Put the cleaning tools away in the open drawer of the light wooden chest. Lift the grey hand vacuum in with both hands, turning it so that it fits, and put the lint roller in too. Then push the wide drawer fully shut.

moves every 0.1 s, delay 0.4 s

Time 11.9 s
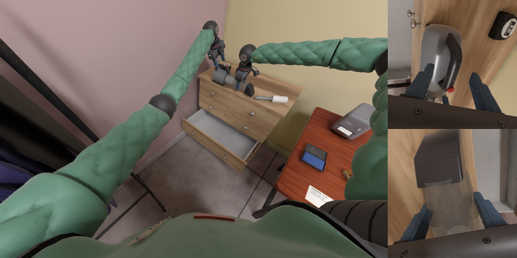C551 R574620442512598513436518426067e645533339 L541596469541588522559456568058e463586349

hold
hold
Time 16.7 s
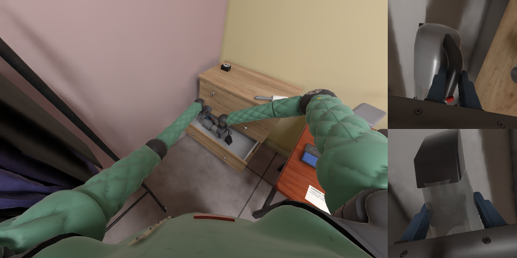C551 R557723417513599511428517433066e622582351 L530704448544588517566455561020e450634326

R499507501e488514501 L498506498
R500503500 L500501498
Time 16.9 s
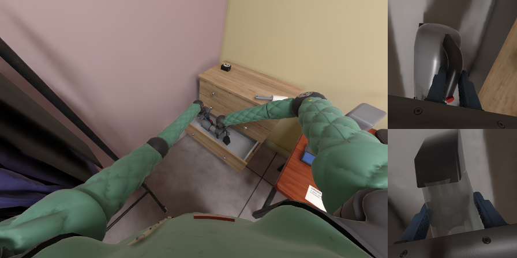C551 R555729419513599511429517432066e617586353 L527709450543588518565456562020e452632327

L500501497499500500500
hold
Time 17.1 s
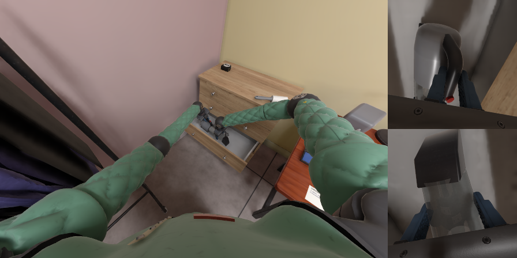C551 R554733420513599511429517432066e614589353 L526713450543588518565456562020e453631328

hold
R500498499500500500500 L500499499500500500500
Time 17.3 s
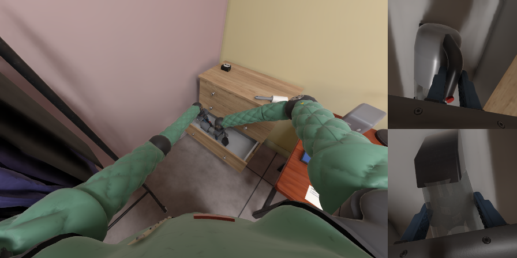C551 R554734421513598512429517432066e613590354 L526714451543588519565455562020e455630328

hold
hold
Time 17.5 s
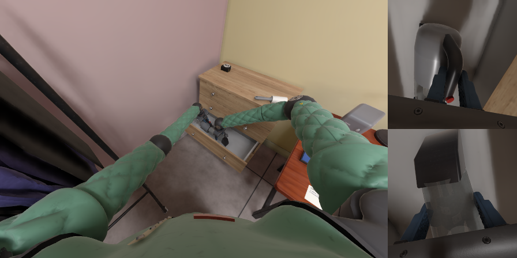C551 R554735421513598512429518432066e613591354 L526715452543588519565455561020e455629329

hold
hold
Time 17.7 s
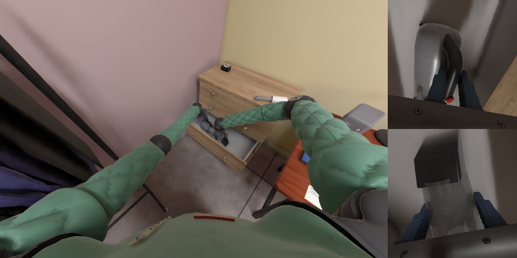C551 R554735421513598512429518432066e613591354 L526715452543588519565455561020e455629329

R500497499500500500500 L499498498
hold
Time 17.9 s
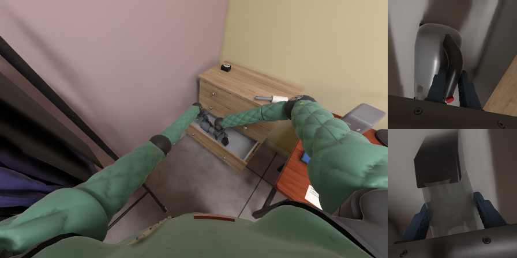C551 R554734421514598513429519432066e613590354 L526714451544588519565455561020e455629329

hold
L500497498
R500497499500500500500
L499497498
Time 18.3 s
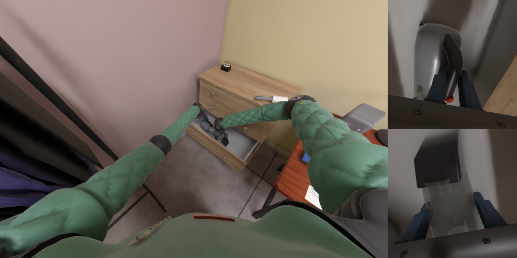C551 R554734421514598513429519432066e613590354 L526715451544588519565455561020e455630329

hold
hold
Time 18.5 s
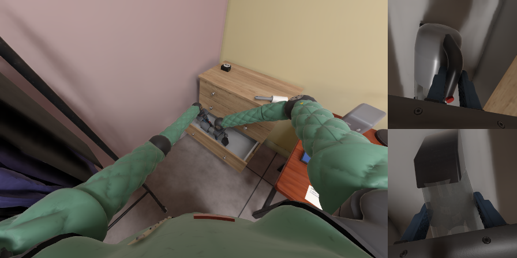C551 R554734421514598513429519432066e613590354 L526715451544588519565455561020e454630328

R499498500500500500540 L499497498500500500538
R499498500500500500540
R500498499500500500540
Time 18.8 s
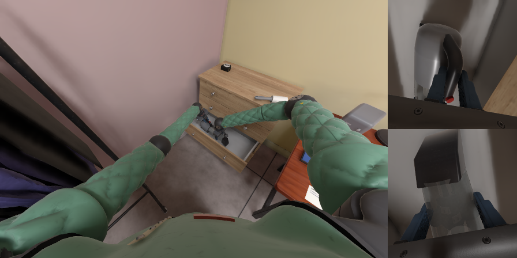C551 R554734421514598513429519432066e613590354 L526715451544588519565455562020e454630328

R500498499500500500538
hold
hold
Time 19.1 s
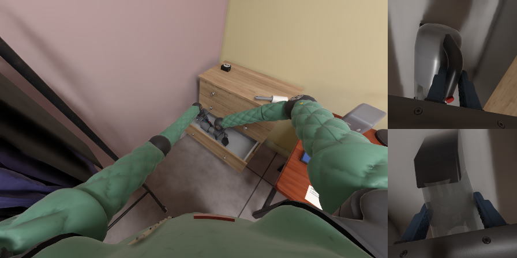C551 R554734421514598513429519432066e613590354 L526715451544588519565455562020e454630328

R500498499
R499490498499500501500
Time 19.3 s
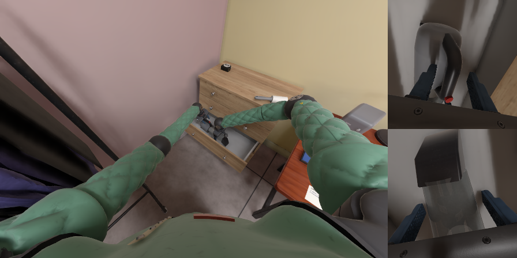C551 R554734421514598513429519432103e613590354 L526715451544588519565455562058e454630328

R498480496499499501500 L500496498499500500500
R498465495 L500493497
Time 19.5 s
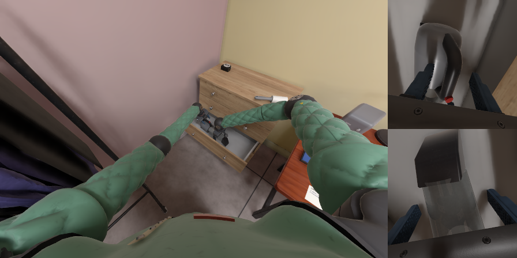C551 R554734421514598513429519432108e613590354 L526715451544588519565455562058e454630328

R498452494499498499500 L500490497499500500500
R499444494498498498500e514470501 L499489496
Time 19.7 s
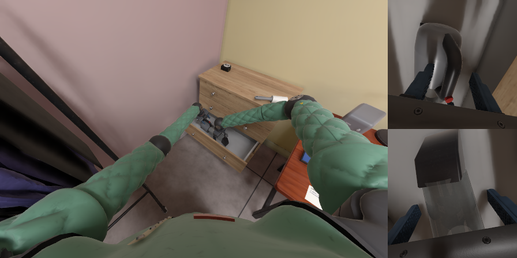C551 R554734421514598513429519432108e613590354 L526715451544588519565455562058e454630328

R500441494498497498500e514467501 L501488497
R501441494498497498500e513469500 L501490496499499500500
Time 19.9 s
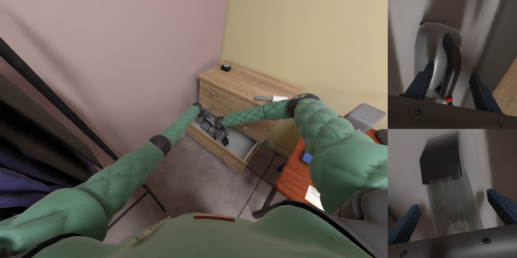C551 R553729420513598512429518431108e615588353 L526714451544588518565456562058e454630328

R502441494497497498500e513471498 L502490496
R503441494497496497500e511471498 L502490496499499500500
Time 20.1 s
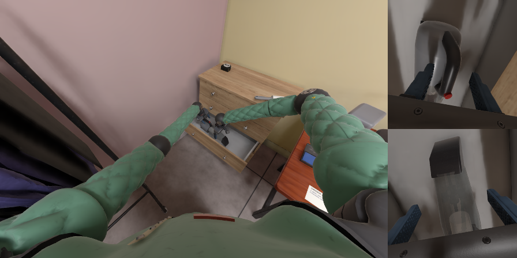C551 R553719419514598512431518430108e619582353 L526713450543588517565456562058e454630328

R503441493497495497500e511472497 L503491495499500500500
R504442493496495497500e512473495 L504491494498500499500
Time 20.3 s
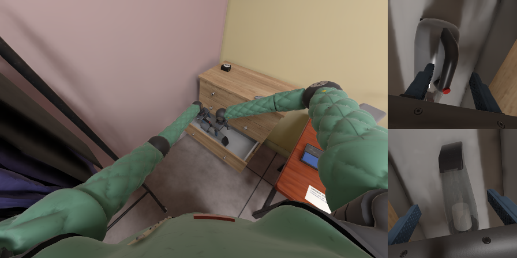C551 R553706418515598511432518429108e623574353 L526711450543588517565456562058e453631328

R504441494496496497500e509474496 L504491494
R505441494496496497500e509473495 L504491495499499500500
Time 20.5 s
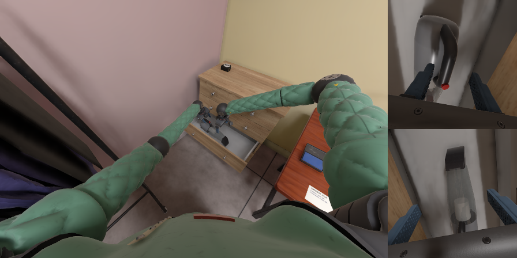C551 R554695417516598509434517427108e627567352 L527709449543589517564457563058e452631327

R505442494496495497500e508474495 L505492494498499500500e509491504
R507440494496494497500e508474494 L506491494e510492504
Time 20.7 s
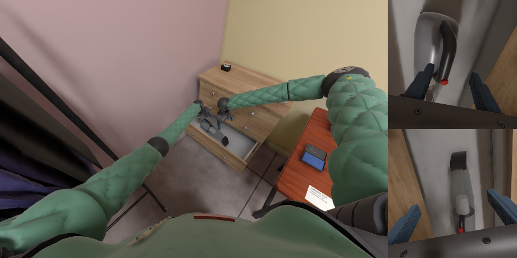C551 R554682415517598508438518424108e631559351 L528707449543589516564458564058e452632327

R507441494495494497500e508476493 L506491494498499499500
R511441495495494497500e508476492 L507491493498499499500
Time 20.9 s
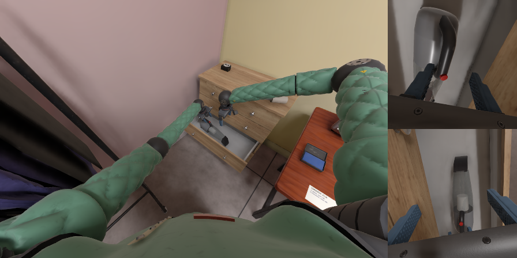C551 R555670414519598506440517422108e634552349 L529706448544589515564458564058e451632327

R514443495495494496500 L508491492498499499500
R520443496495493496500 L509490491498499500500
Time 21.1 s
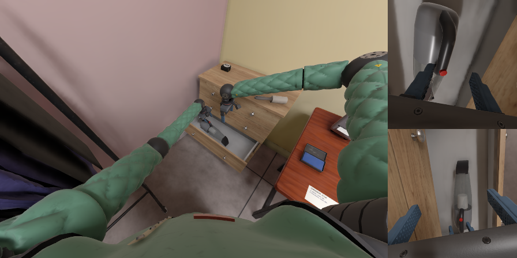C551 R557658413521598504444516419108e637546347 L530705447543589514563459566058e451632327

R526447496494493496500 L510489491497499500500
R533451497493492496500 L511489490497499499500
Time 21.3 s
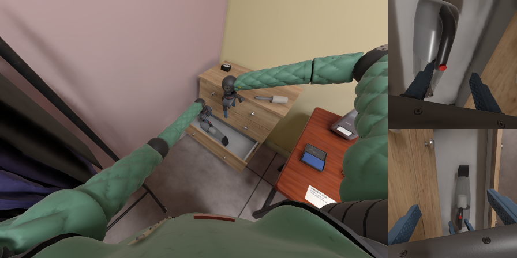C551 R559646412523597502448514416108e639540345 L531703446544589513562459567058e451633326

R538457499493492495500e512485486 L512489490497499499500
R543464500492491495500e512488486 L513489489496499499500
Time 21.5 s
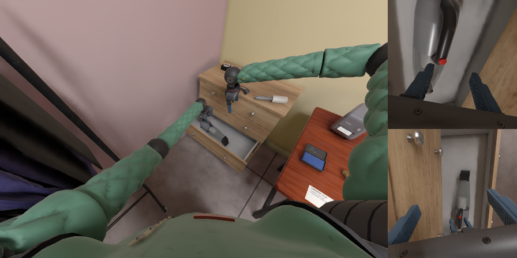C551 R562634411525597500452513413108e642534342 L533702444544589512562460568058e451634326

R548469502492491496500e513492485 L514489488496499499500
R554477503492491496500e515499484 L515489487496498499500
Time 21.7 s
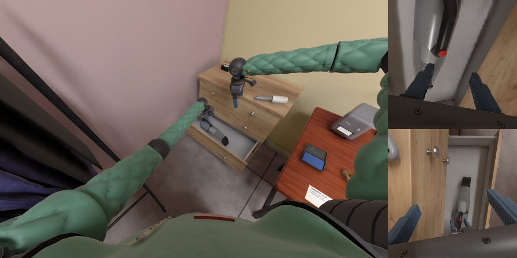C551 R568623411528596497457510410108e646530339 L536700442544589510561462569058e452634326

R555484504493492496500e513501486 L515490487496498500500
R552491503493493496500e510502489 L514490489497499500500
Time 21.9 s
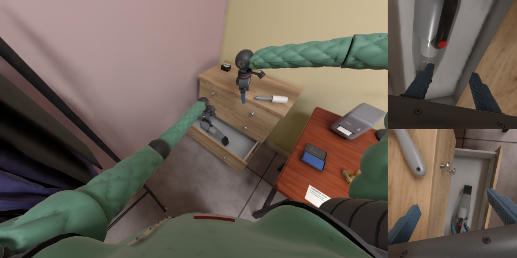C551 R576615411531595494463507407108e650526335 L538698440544589509561463570058e452634325

R546494504494494497500e507502492 L511492490497499499500
R536497504495495498500 L508493492497499499500
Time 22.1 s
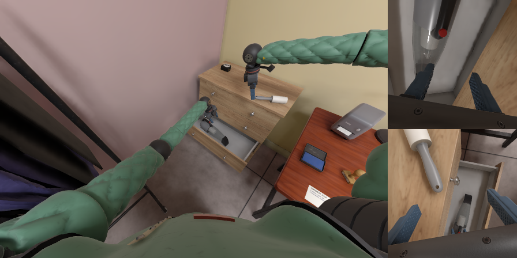C551 R587610412534594491470502405108e653524330 L541696438545589506560465572058e454634325

R529499502496496498500 L506494493
R517500500 L504496496
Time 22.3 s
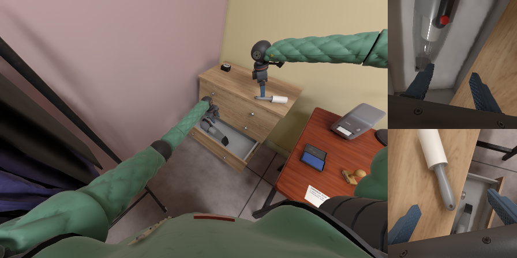C551 R599607413537592488476497403108e657524326 L545695436545589505559467574058e455635324

hold
hold
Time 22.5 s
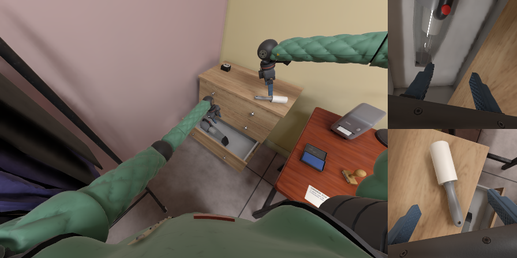C551 R608607414539591486480493402108e659524323 L547693434545589503558468575058e456635324

hold
hold
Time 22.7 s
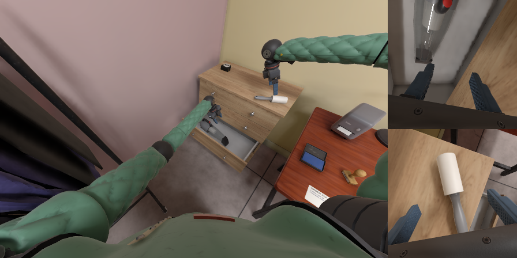C551 R614607414540590484482491402108e661525322 L548692433545589502558469575058e457635324

hold
R499498500
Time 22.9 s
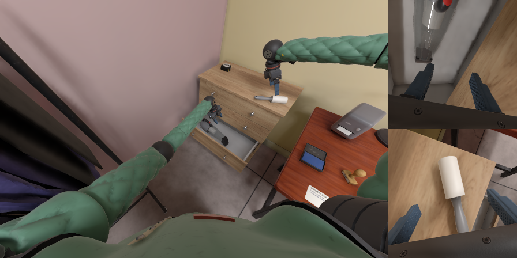C551 R614607414540590484482491402108e661525321 L548692433545589502558469575058e457635324

hold
L499497500
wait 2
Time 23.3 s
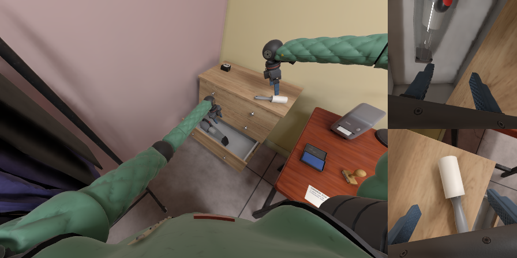C551 R614607414541590484482491402108e661525321 L548693433545589502558469575058e457635324

hold
R503506496500500500474
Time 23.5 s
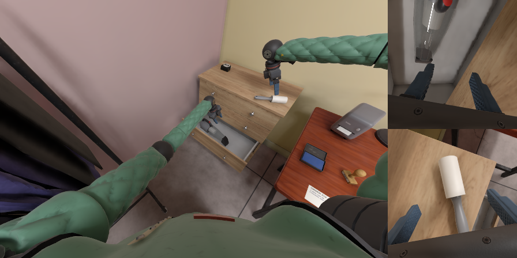C551 R614607415541590484482491402108e661525321 L548692433545589502558469575058e457635324

R507515494
R510520493
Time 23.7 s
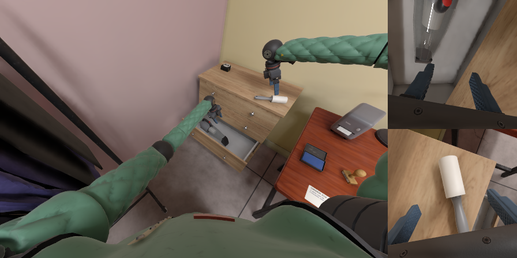C551 R614607415541590484482491402108e661525321 L548692433545589502558469575058e457635324

R511520493500501499500
R509518494
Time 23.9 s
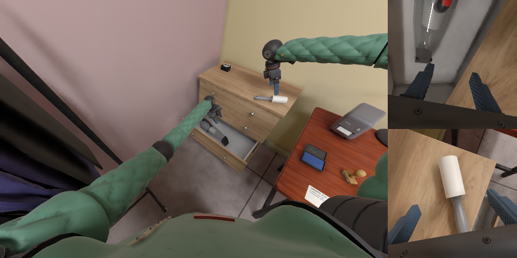C551 R614607415541590484482491402108e661525321 L548692433545589502558469575058e457635324

R507516495
R506513497
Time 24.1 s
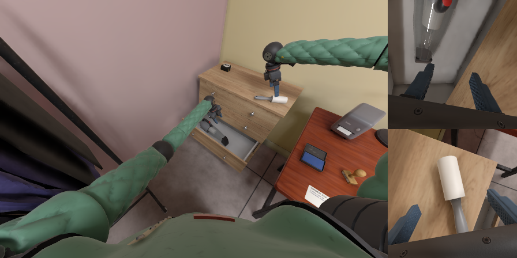C551 R616610414540590484482491402102e662526321 L548692433545589502558469575058e457635324

R505510497
R504508497e496503506
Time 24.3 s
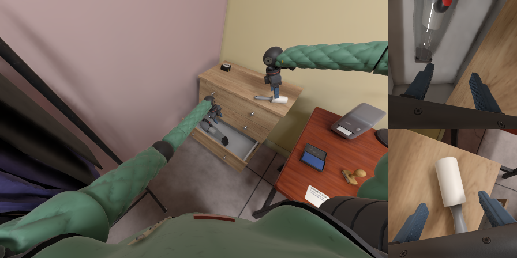C551 R618615413541590484482491402082e663528320 L548692433545589502558469575058e457635324

R503506497
hold
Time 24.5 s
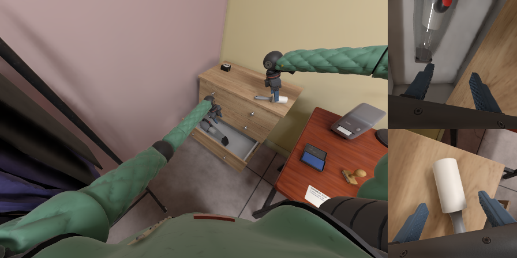C551 R620619412541590484481491402082e663530319 L548692433545589502558469575058e457635324

hold
hold
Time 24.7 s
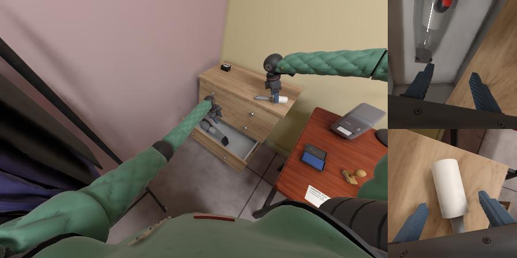C551 R621622411541590484481491402082e664531319 L548692433545589502558469575058e457635324

hold
hold
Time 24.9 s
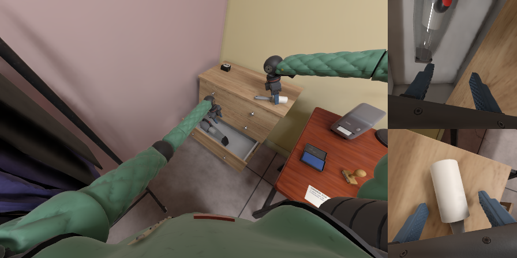C551 R622624411541590484481491402082e664531319 L548692433545589502558469575058e457635324

hold
hold
R500498499501500500460
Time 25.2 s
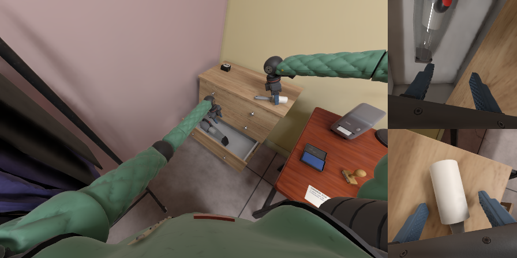C551 R622624411541590484481491402082e664531319 L548692433545589502558469575058e457635324

R500498499501500500460
R499498499500500500460
R499497499500500500461
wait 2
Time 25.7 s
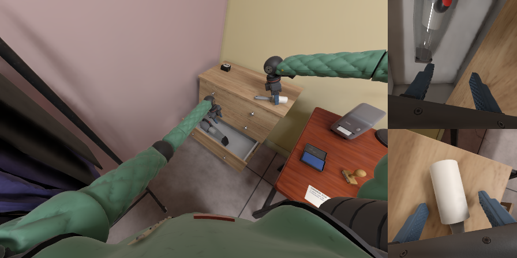C551 R622624411541590484481491402082e664531319 L548692433545589502558469575058e457635324

hold
hold
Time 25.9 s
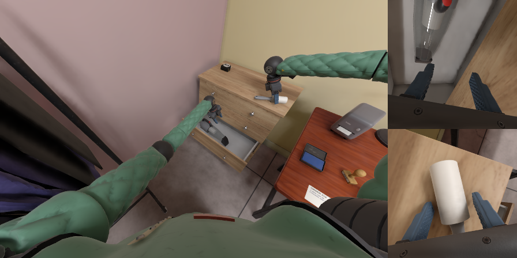C551 R622624411541590484481491402052e664531319 L548692433545589502558469575058e457635324

R497486497500500500504
R492474494500499500500
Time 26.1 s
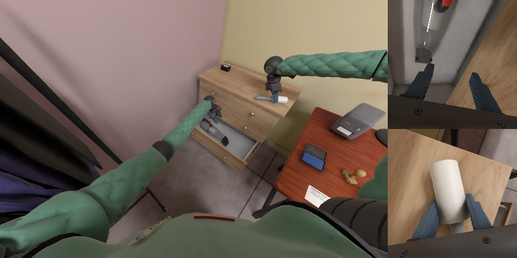C551 R622624411541590484481491402042e664531318 L548692433545589502558469575058e457635324

R480469485500498500500
R469473476
R460482469500498500500e496493504
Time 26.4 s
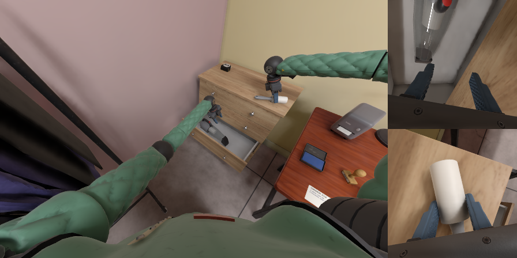C551 R622624411541590484481491402042e664531318 L548692433545589502558469575058e457635324

R455492467499497500500
R454505468499497500500
